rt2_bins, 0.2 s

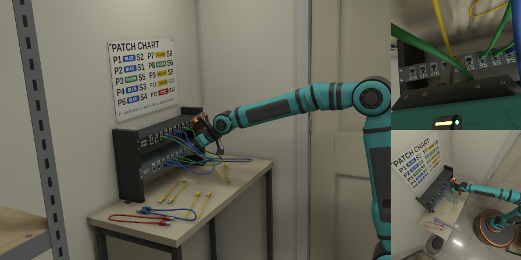R 857 106 120, 78 9 -62, -12 99 0, 13. Camera -175 1374 599, 60 -76 -23, -79 -61 -6

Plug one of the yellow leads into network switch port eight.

0 129 128 128 128 129 128 255
